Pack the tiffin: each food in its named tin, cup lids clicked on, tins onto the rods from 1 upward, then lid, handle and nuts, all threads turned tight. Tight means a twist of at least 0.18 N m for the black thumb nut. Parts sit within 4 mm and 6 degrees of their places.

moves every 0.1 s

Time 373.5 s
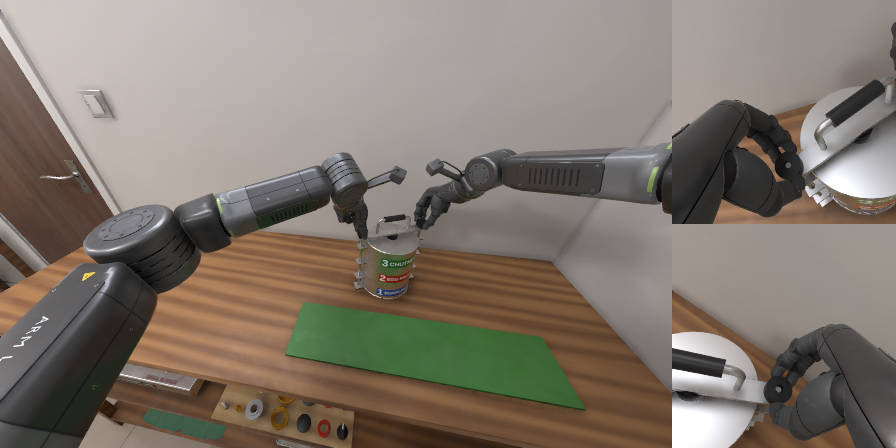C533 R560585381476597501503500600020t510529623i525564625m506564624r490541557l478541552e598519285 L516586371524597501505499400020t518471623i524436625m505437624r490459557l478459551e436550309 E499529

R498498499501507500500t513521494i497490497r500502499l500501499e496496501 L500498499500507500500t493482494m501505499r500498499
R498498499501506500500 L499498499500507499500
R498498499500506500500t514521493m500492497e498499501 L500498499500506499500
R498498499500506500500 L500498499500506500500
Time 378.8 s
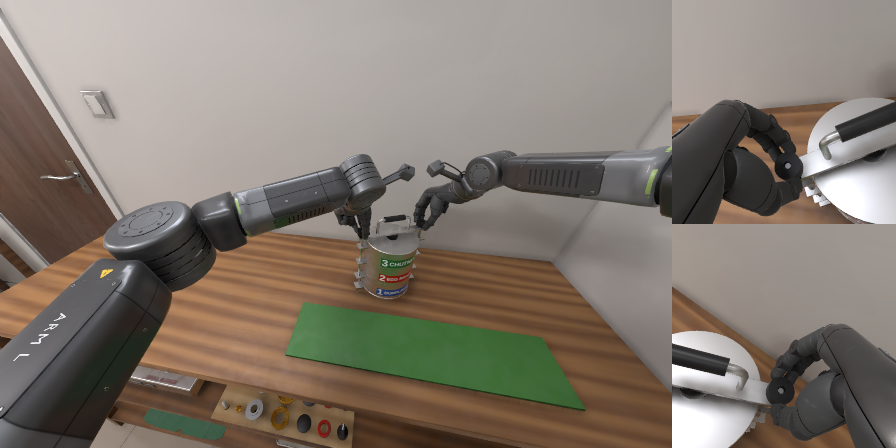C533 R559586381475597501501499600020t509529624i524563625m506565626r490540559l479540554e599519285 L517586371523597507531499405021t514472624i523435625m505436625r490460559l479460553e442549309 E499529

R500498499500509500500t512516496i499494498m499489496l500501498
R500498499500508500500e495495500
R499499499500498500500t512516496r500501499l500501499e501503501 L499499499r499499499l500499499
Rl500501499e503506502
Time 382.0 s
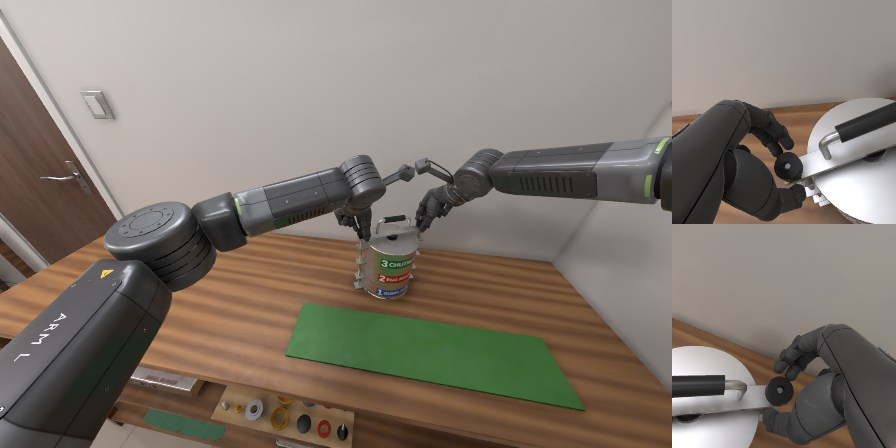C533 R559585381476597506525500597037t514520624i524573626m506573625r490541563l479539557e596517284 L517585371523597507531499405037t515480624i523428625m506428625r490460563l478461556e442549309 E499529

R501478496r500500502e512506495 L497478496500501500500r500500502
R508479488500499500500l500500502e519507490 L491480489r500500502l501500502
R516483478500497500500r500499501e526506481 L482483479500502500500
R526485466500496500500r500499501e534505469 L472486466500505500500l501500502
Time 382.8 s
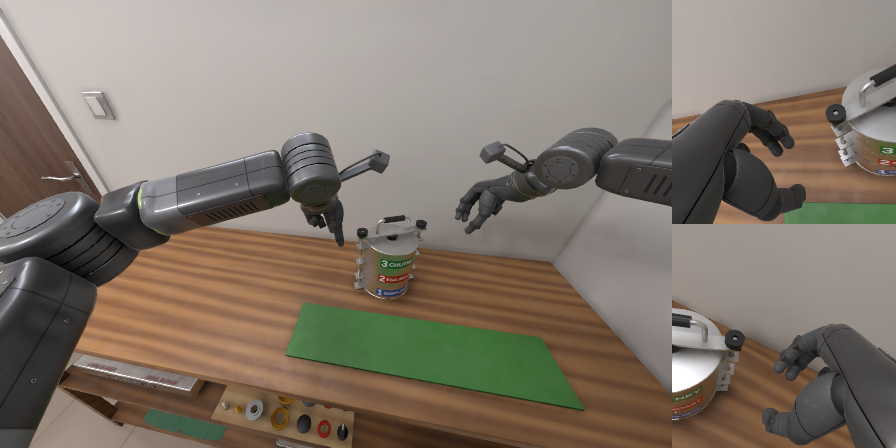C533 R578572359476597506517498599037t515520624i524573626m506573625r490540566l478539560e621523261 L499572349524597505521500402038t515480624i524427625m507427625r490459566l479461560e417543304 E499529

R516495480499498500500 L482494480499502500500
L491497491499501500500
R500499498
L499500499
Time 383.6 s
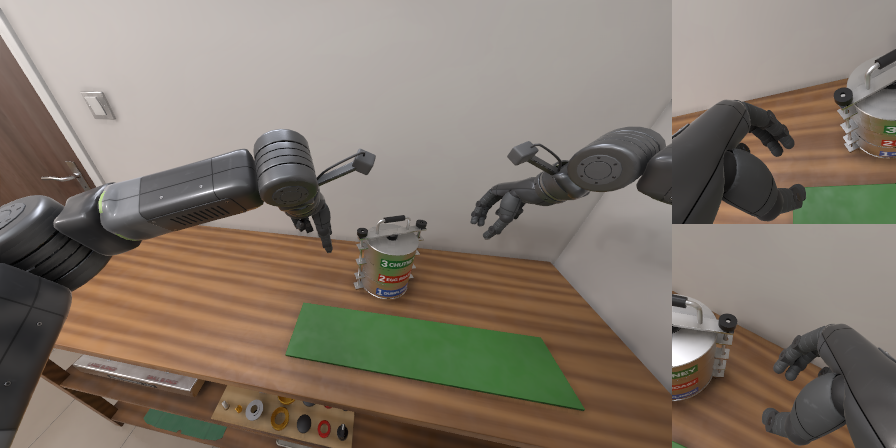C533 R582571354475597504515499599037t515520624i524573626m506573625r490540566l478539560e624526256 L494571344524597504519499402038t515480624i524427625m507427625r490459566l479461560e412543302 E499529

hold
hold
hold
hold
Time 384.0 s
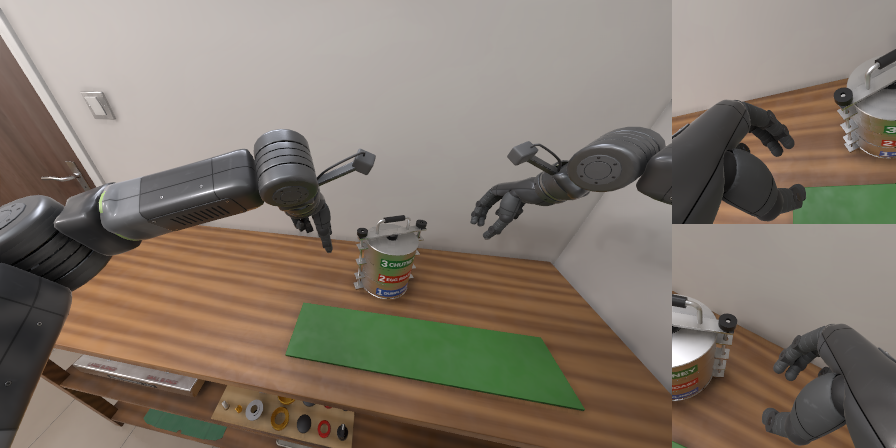C533 R582571354475597504515499599037t515520624i524573626m506573625r490540566l478539560e624526256 L494571344524597504519499402038t515480624i524427625m507427625r490459566l479461560e412543302 E499529

hold
hold
hold
hold
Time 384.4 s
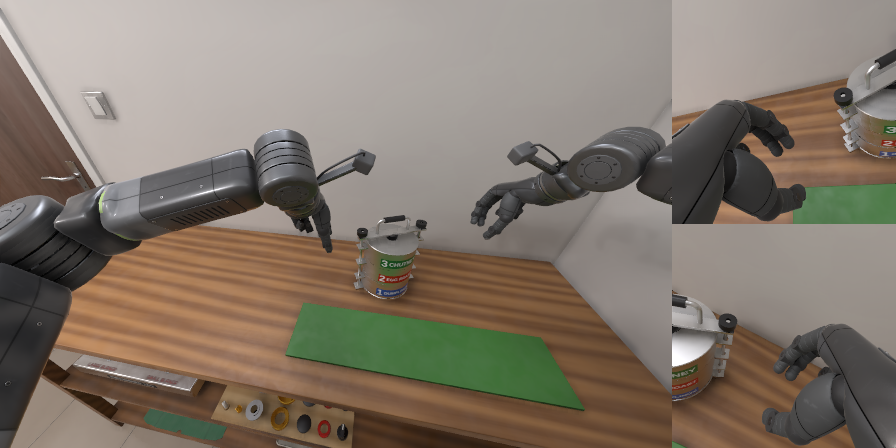C533 R582571354475597504515499599037t515520624i524573626m506573625r490540566l478539560e624526256 L494571344524597504519499402038t515480624i524427625m507427625r490459566l479461560e412543302 E499529

done
